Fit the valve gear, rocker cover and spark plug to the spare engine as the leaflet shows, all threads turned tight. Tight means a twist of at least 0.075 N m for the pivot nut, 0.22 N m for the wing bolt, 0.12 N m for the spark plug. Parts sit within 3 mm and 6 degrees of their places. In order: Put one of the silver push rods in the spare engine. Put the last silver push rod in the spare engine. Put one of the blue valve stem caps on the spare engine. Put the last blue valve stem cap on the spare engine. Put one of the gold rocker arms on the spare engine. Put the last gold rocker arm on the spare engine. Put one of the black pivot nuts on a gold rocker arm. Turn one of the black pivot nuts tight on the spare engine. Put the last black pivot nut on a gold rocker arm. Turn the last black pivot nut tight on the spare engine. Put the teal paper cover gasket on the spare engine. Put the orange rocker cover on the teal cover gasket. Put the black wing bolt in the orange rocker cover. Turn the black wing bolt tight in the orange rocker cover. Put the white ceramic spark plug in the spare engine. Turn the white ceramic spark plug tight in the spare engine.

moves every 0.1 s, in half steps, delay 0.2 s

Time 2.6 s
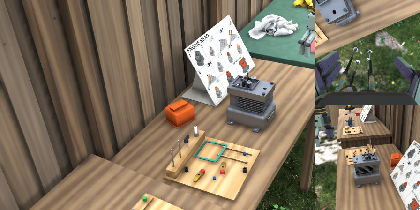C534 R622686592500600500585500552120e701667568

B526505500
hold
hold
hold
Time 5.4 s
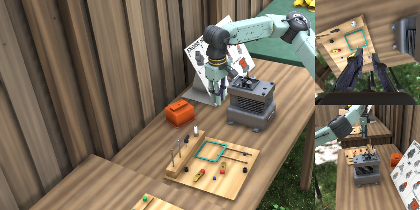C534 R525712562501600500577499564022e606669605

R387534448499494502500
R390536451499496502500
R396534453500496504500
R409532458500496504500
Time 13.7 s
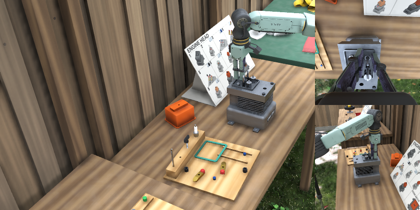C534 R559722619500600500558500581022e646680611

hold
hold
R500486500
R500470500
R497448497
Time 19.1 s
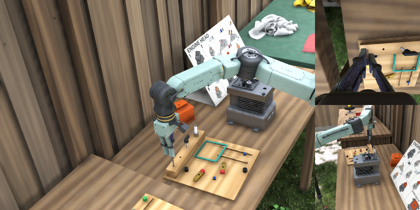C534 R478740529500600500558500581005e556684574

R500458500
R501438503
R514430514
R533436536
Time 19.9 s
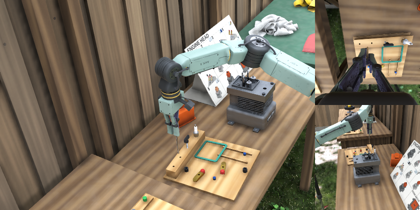C534 R486720537499600500558500582005e563675578

R582458592e591474563
R581460589
R581464589
R582466592
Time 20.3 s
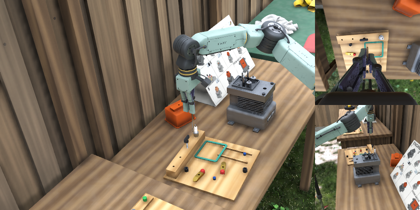C534 R502711555499600500558500582005e580669592

R582468592
R586468593
R586470593
R582474592
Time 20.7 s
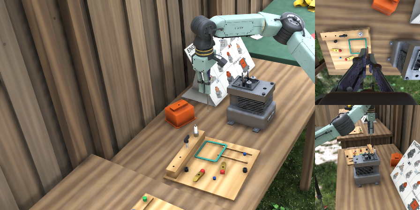C534 R519704574499600500558500582005e599667602

R582476594
R585478595e587506512
R582482592e583506508
R577490583e573510507
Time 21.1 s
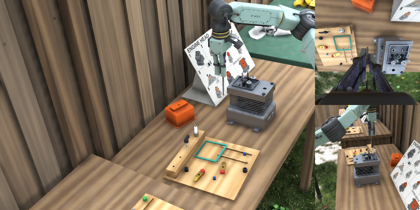C534 R537698593499600500558500582005e618669607

R559500568
R538510545
R519510522
R506506507
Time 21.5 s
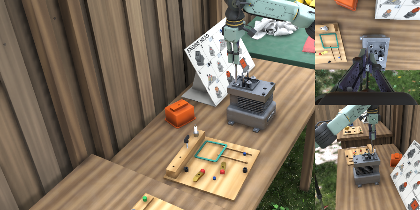C534 R551697609499600500558500582005e634671609

hold
hold
R500500500
R500502500
R499508502
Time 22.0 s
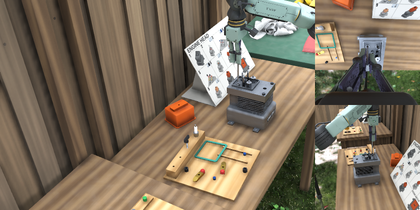C534 R553698611500600500558500582005e636672609

R499512502
R500514500
R500520500
R500534500
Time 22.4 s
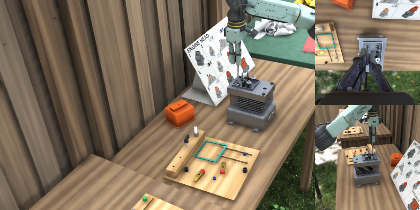C534 R553700611500600500558500582005e636673610

R500546500e514514503
R500552500e518500498
R500554500e519498496
R500552500e515510501
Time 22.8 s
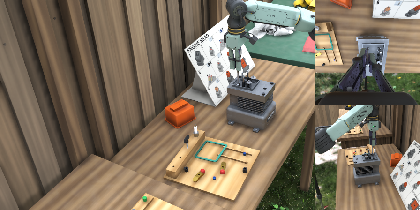C534 R553707611500600500558500582005e638675610

R500550500e509520505
R500544500e508522507
R500532500e504518506
R500518500e501508503
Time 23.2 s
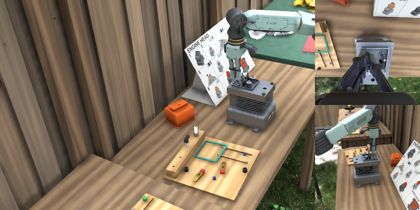C534 R553718611500600500558500582005e640677611

R500508500
hold
hold
R500502500500500500516
hold
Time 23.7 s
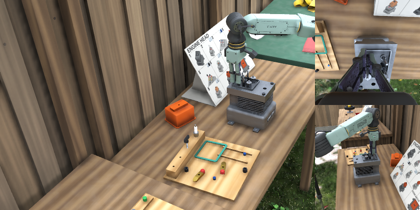C534 R553721611500600500558500582005e641679611

hold
hold
hold
hold
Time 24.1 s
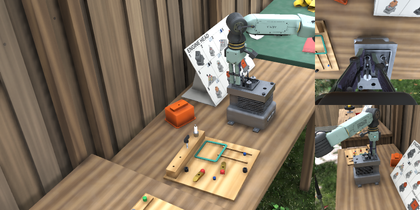C534 R553722611500600500558500582018e641679611

hold
hold
hold
R500486500
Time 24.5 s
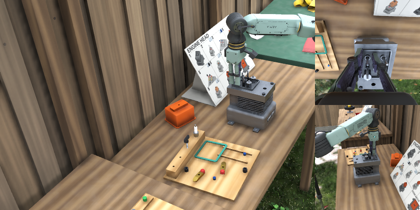C534 R553722611500600500558500582022e641679611

R500470500
R499452497
R493446491
R479458471
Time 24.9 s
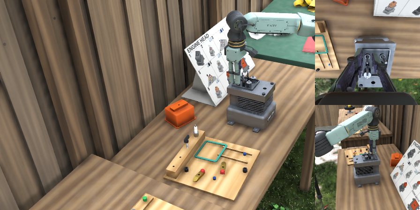C534 R553719611500600500558500582022e641678611

R464482448
R450508423
R442526407
R442538400
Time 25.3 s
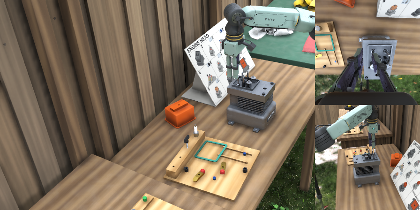C534 R549711605500600500558500582022e636673610

R443544399e431496495
R446548400e430498492
R451550400e426504491
R454554397e425506488
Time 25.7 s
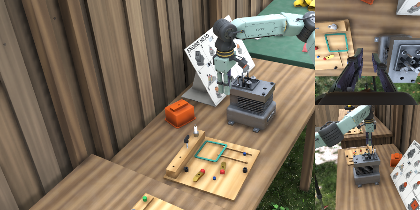C534 R537718585500600501558499582022e622672609

R456556397e421514487
R461556397e414542490
R463558396e411544485
R465560392
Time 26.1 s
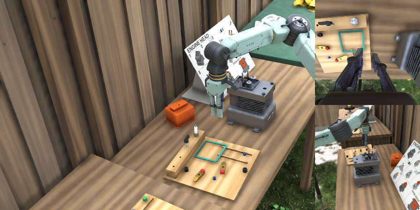C534 R527729563500600501558499582022e606673607

R468558395
R472558395
R475560394
R478558401
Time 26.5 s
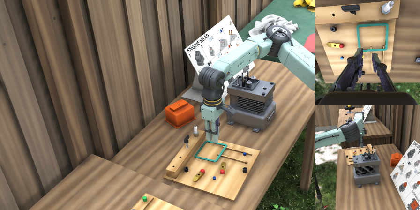C534 R519741542500600501558499582022e587680601

R483550412
R488536436
R494522461
R496510483
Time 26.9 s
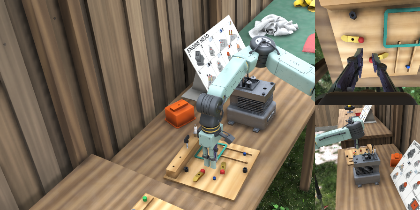C534 R515753521500600501558499582022e571684591

hold
R500500500
hold
R500500500
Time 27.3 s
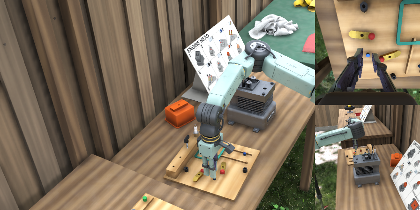C534 R514756516500600501558500582022e567685588

hold
R500504500
R501512503
R501520503
R502524501
R501524498
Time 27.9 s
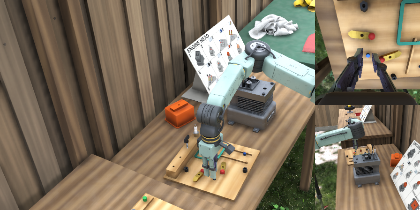C534 R514757516500600500558500582022e567686588

R500520500
R500514500
R500506500
hold
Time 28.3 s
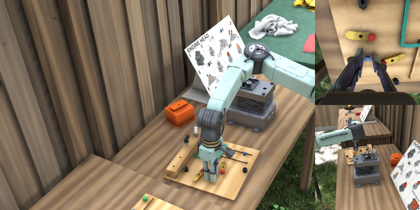C534 R514762516500600500558500582022e566688588

hold
R500500500500500500478
hold
hold
hold
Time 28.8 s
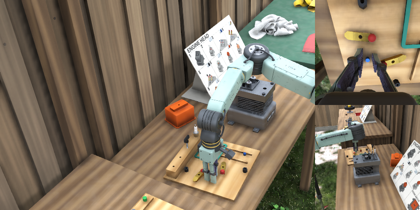C534 R514763516500600500558500582020e566689588

hold
hold
R500492500
R501478503
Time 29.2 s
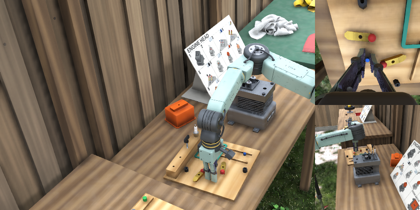C534 R514763516500600500558500582010e566689588

R505452510
R513426522
R523410541
R533404560
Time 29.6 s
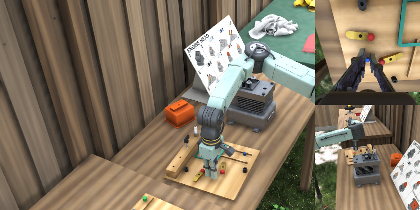C534 R514758517500600500558500582010e568686589

R543408577
R550416586
R552426593
R554432598
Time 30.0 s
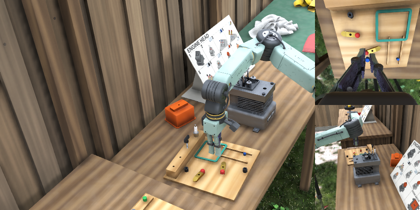C534 R521739528499600500558501582010e580678596

R555440601
R557444603
R558452604
R560454607
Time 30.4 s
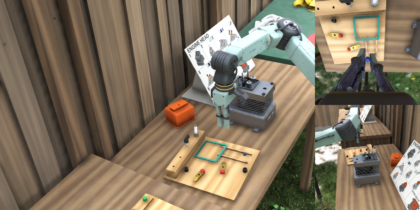C534 R532724547499600500558501582010e601674606

R560460607
R559464609e594510511
R560468611e602488497
R564472613e598486491
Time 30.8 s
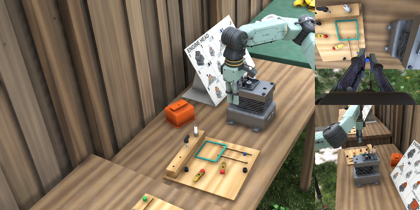C534 R544714569499600500558501582010e621676611

R563478610e590492490
R563488614e586490484
R559500609e572498485
R551516590e554518493
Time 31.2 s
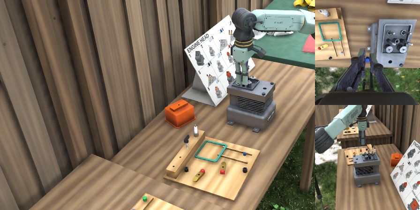C534 R557708591499600500558500582010e641675610

R538528568e537526499
R521532540
R507524516
R501514503
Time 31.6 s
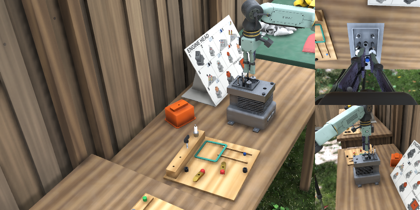C534 R568711610500600500558501582010e654677608

hold
hold
hold
R500504500
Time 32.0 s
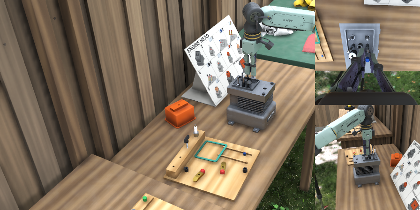C534 R569714612500600500558500582010e655679608

R500508500
R500510500
R500510500
R500508500
R500508500
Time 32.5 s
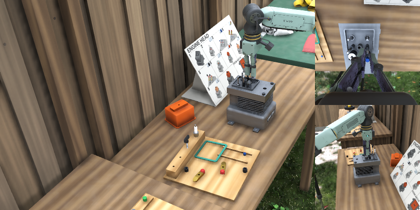C534 R569715612500600500558500582010e655680608

hold
R500502500
hold
hold
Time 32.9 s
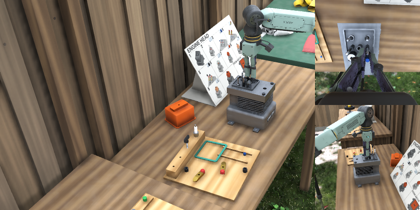C534 R569717612500600500558500582010e655681608

R500500500498500499512
hold
R500502500500500500500
hold
R500500500
hold
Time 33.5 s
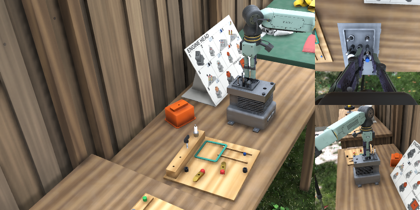C534 R569717612500600500558500582022e655681609

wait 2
R500488500500500500485
R499474497
R499464487
R498468471500502500500
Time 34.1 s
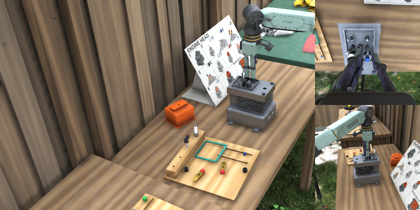C534 R569715612500600500558500581019e655680609

R496486445500504500500
R491508424500506500500
R485530406500506500500
R482546397500506500500e482490502
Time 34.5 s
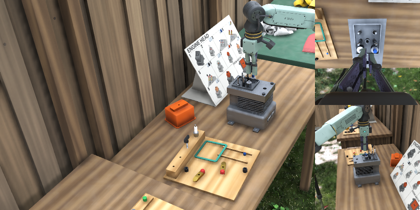C534 R568711604500600500559500580004e654677608

R478556395498506499500
R475560398498508499500
R471564403497508501500
R468566404497508501500
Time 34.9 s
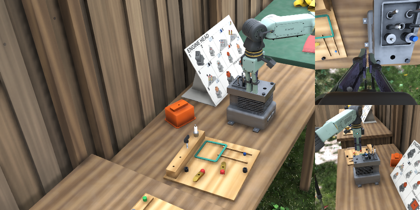C534 R564720583500600501563499578004e650675608

R466570405499506502500e420512514
R464570409499506502500e405530517
R461572412497506501500e398528510
R460572416497506501500e397516499
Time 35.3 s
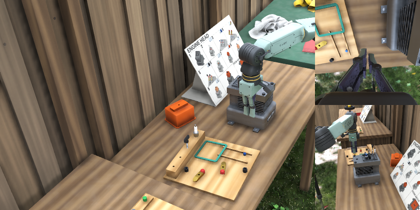C534 R557734564500600501567499574004e637674610

R461570425500506500500
R465562435499504502500
R474548456499504502500
R485530477
